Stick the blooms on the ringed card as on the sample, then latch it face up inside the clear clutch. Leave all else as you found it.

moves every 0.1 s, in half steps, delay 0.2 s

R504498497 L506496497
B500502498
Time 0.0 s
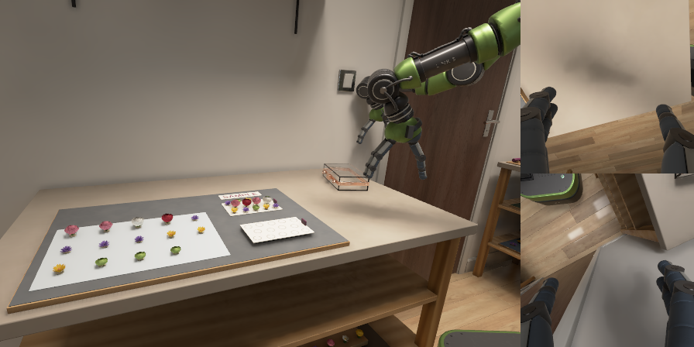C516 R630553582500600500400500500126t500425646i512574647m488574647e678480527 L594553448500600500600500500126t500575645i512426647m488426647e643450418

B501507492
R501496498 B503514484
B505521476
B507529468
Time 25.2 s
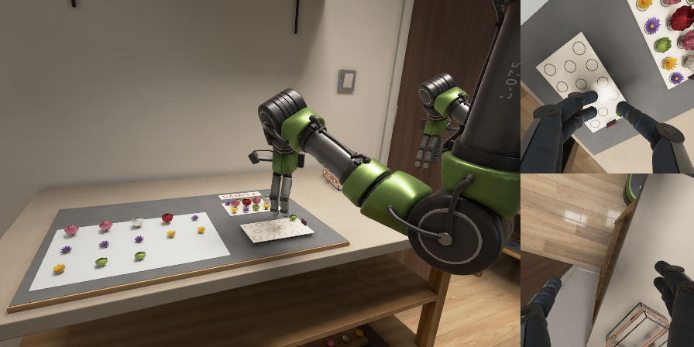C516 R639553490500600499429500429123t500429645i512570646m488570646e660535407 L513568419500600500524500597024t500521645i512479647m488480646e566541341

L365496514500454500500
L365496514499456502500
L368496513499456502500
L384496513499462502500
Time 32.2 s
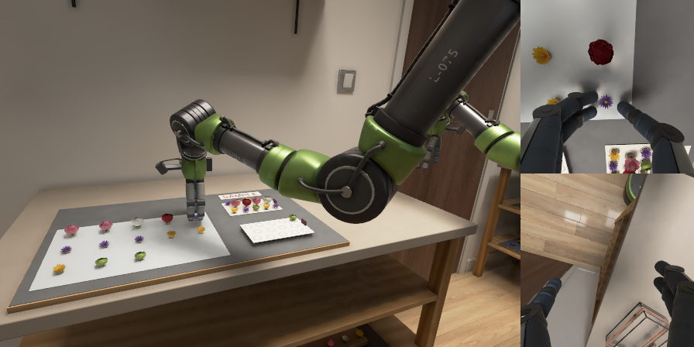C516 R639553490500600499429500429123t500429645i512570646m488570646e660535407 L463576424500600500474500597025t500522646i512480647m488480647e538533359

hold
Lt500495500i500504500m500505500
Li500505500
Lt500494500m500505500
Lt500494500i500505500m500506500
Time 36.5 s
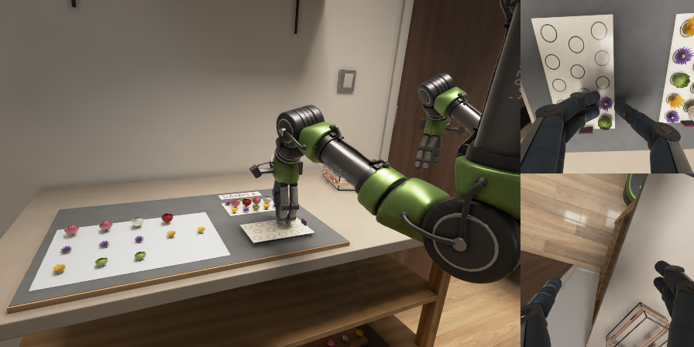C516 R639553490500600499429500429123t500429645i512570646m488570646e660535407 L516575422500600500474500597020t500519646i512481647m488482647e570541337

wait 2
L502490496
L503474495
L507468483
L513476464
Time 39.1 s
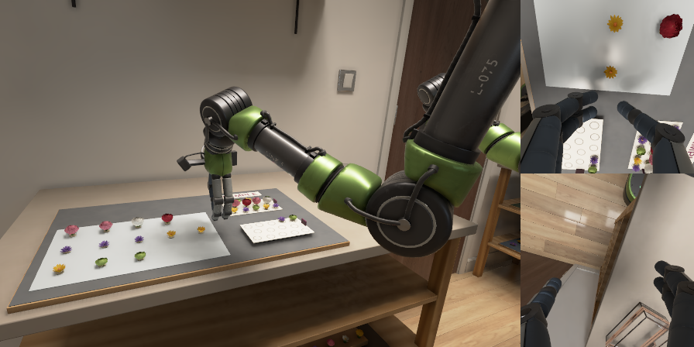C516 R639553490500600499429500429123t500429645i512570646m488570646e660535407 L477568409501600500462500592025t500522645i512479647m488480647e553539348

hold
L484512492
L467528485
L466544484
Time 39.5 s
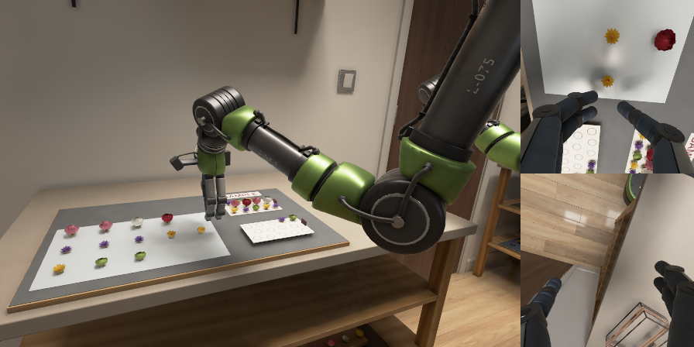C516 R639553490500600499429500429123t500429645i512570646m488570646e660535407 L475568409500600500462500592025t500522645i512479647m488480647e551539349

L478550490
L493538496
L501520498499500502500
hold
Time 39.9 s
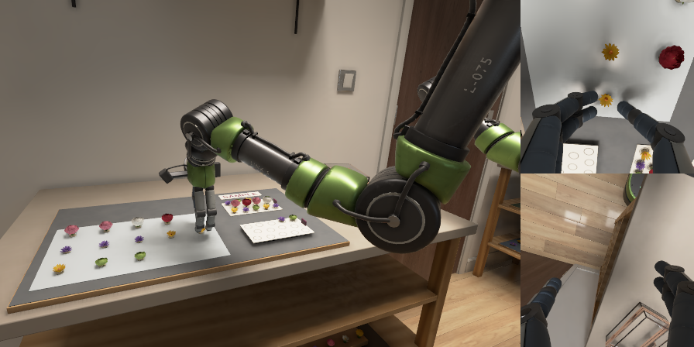C516 R639553490500600499429500429123t500429645i512570646m488570646e660535407 L470575407500600500462500592025t500522645i512479647m488480647e550538349

hold
hold
Lt500496500i500504500m500505500
Lt500495500i500505500
Li500505500m500505500
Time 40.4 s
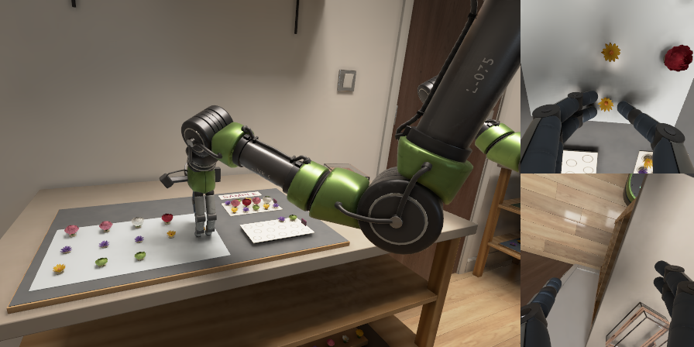C516 R639553490500600499429500429123t500429645i512570646m488570646e660535407 L470577407500600500462500592025t500522645i512479647m488480647e550538349

Lt500495500i500505500m500506500
Lt500498500i500502500m500506500
Lt500501500i500500499m500503500
Lt500497499i500503499m500502499
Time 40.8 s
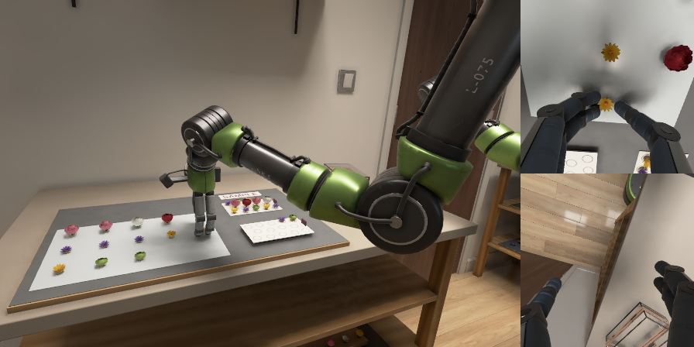C516 R639553490500600499429500429123t500429645i512570646m488570646e660535407 L470577407500600500462500592016t500518646i512483647m488485647e550538349

Lt500496498
Lt500495498
L501494498t500496499m500502499
L503486499i500503499m500503499
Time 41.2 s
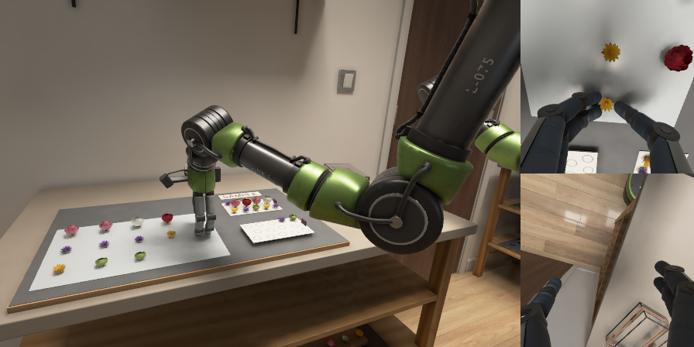C516 R639553490500600499429500429123t500429645i512570646m488570646e660535407 L470577407500600500462500592015t500517646i512484647m488486647e550538349

L512462502
L528442506
L560444516
L590460523
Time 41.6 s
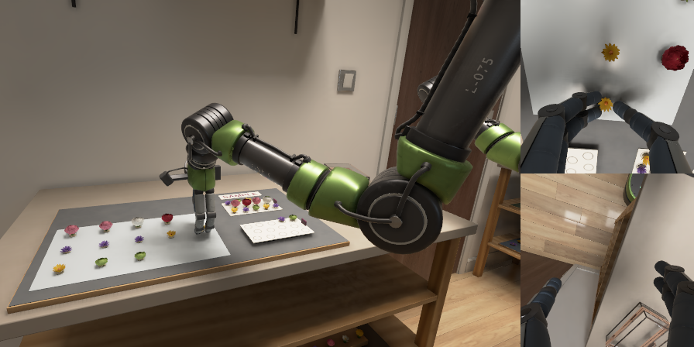C516 R639553490500600499429500429123t500429645i512570646m488570646e660535407 L470575407500600500462500592013t500516645i512484647m488486647e550538349

L613480531
L625494533
L627504534
L624510532
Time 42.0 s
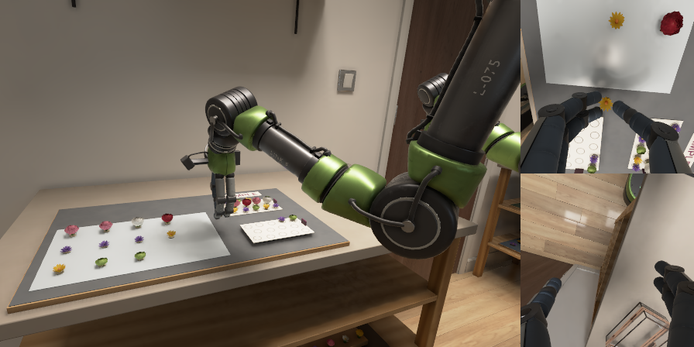C516 R639553490500600499429500429123t500429645i512570646m488570646e660535407 L482567411499600500462500592013t500516645i512484647m488487647e556540347

L607512530
L585514523
L552510514
hold
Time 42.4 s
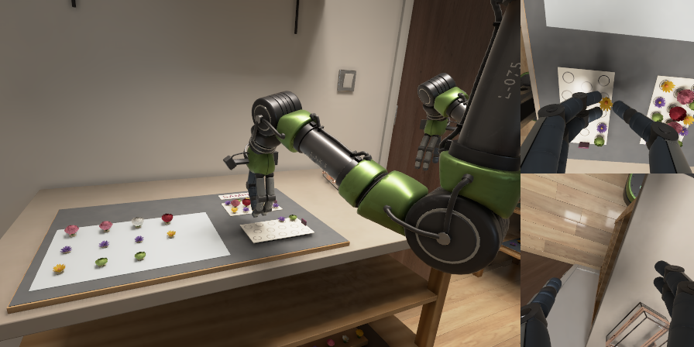C516 R639553490500600499429500429123t500429645i512570646m488570646e660535407 L503568416499600500462500592013t500516645i512484647m488487647e567541341

L509500500
hold
L501498498
hold
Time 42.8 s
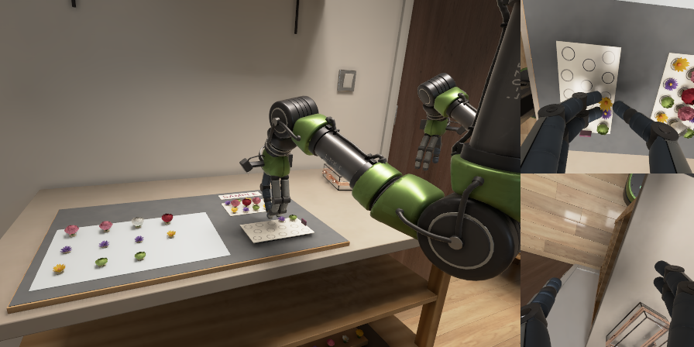C516 R639553490500600499429500429123t500429645i512570646m488570646e660535407 L509570418499600500461500592013t500516645i512484647m488487647e569541339

hold
hold
hold
L498500499
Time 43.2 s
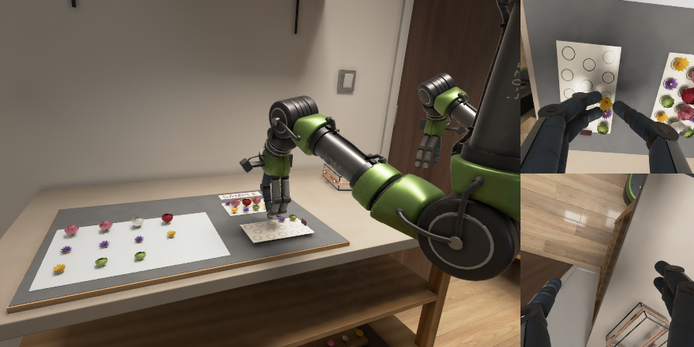C516 R639553490500600499429500429123t500429645i512570646m488570646e660535407 L510570418500600500462500592013t500516645i512484647m488487647e569541339

hold
hold
L501498498
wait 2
L504516497501498498500
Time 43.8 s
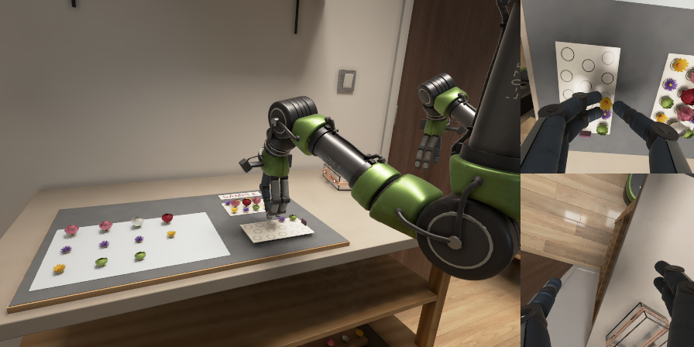C516 R639553490500600499429500429123t500429645i512570646m488570646e660535407 L509570418500600500462500592013t500516645i512484647m488487647e569541339

L506532497
L506532497
L504518497500500500500
hold
hold
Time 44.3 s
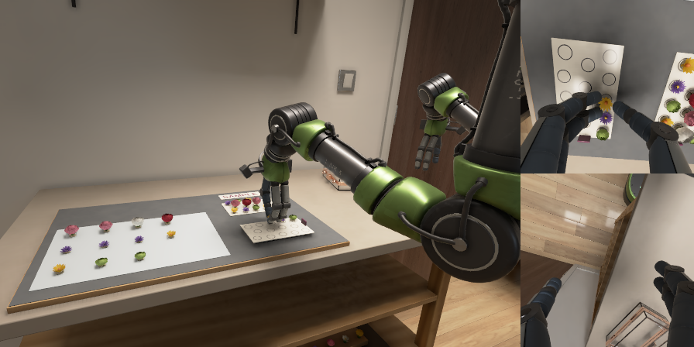C516 R639553490500600499429500429123t500429645i512570646m488570646e660535407 L510574418501600500461500592013t500516645i512484647m488487647e570541338

hold
Lt500498499m500501499
Lt500499500i500501500m500501500
Lt500501500i500499500m500499500
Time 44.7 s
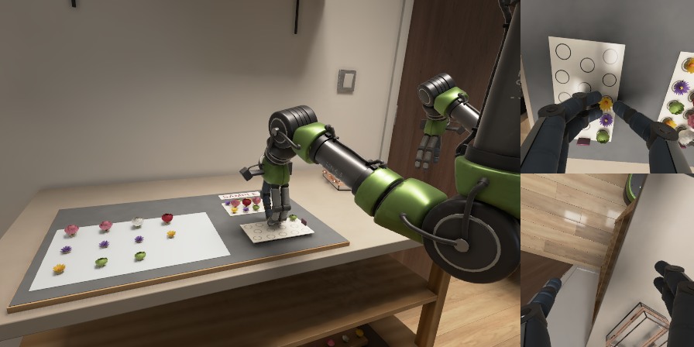C516 R639553490500600499429500429123t500429645i512570646m488570646e660535407 L510574418500600500461500592013t500516645i512484647m488487647e570541338

Lt500502500i500498500m500497500
Lt500504500i500496500m500496500
Lt500505500i500495500m500495500
Lt500503500i500497500m500495500
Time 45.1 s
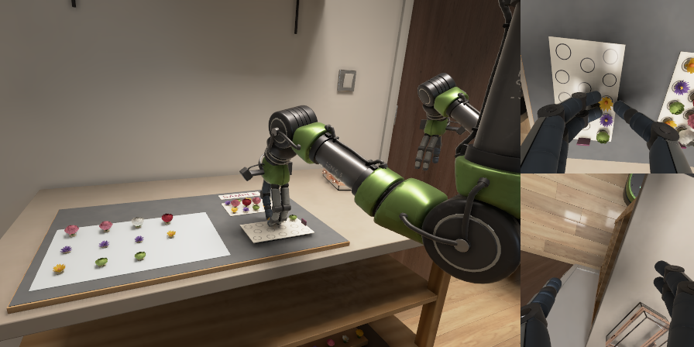C516 R639553490500600499429500429123t500429645i512570646m488570646e660535407 L510574418501600500461500592015t500517645i512483647m488486647e570541338

Lt500502500m500496500
L501496498
L502482496
L505468491
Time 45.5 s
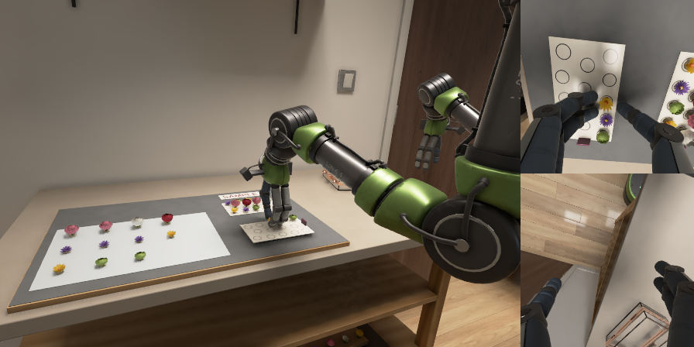C516 R639553490500600499429500429123t500429645i512570646m488570646e660535407 L510574418501600500461500592023t500521645i512479647m488481646e570541338

L510470476
L515484458
L515498463
L508506477
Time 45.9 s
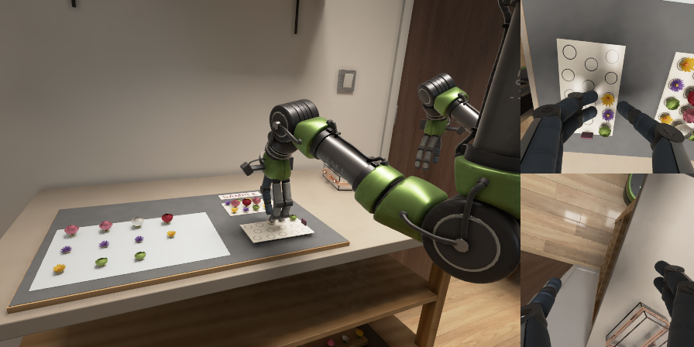C516 R639554490500600499429500429123t500429645i512570646m488570646e660535407 L510571417500600500461500592025t500521645i512479647m488480647e570541337

L505510491
L501510498
hold
L501500498
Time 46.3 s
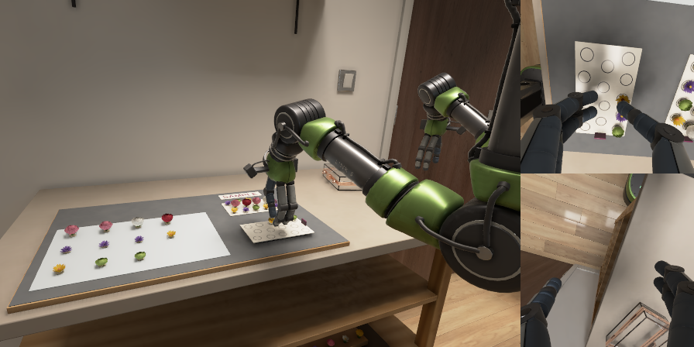C516 R639553490500600499429500429123t500429645i512570646m488570646e660535407 L512571412500600500461500592025t500521645i512479647m488480647e573541334

L501488498
L494474494t500501501
L458472477
L420482455
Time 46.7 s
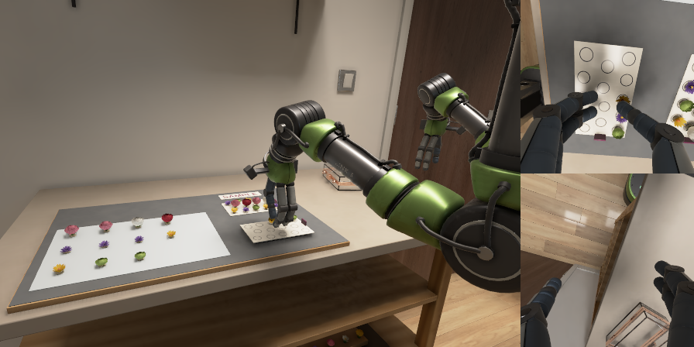C516 R639553490500600499429500429123t500429645i512570646m488570646e660535407 L512571412500600500461500592024t500521645i512479647m488480647e573541334

L390492439
L377496430
L373496428
L373496428
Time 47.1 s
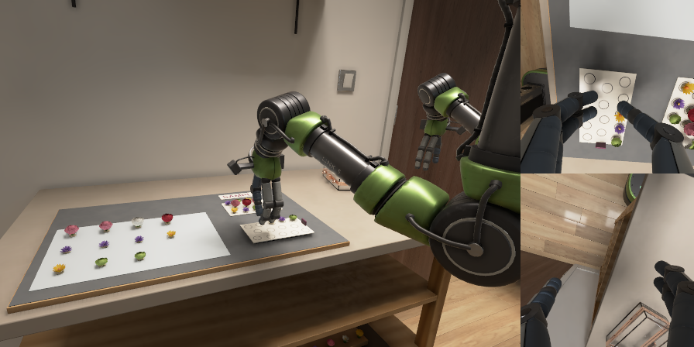C516 R639554490500600499429500429123t500429645i512570646m488570646e660535407 L502568407501600500461500592025t500522646i512479647m488480647e570541337

L374496430
L374496430
L372496429
L377496430
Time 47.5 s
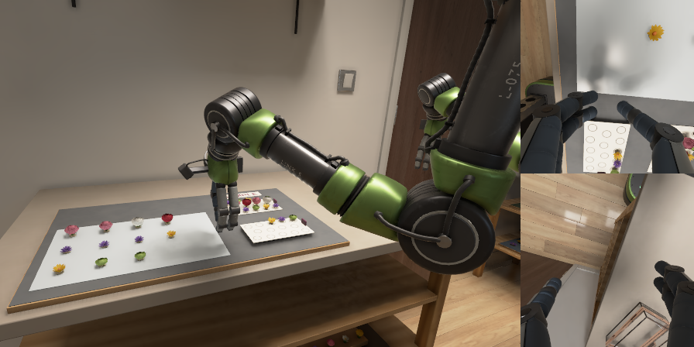C516 R639553490500600499429500429123t500429645i512570646m488570646e660535407 L480568395501600500461500592025t500522646i512479647m488480647e559540342

L393496438
L414496449
L446496469
hold
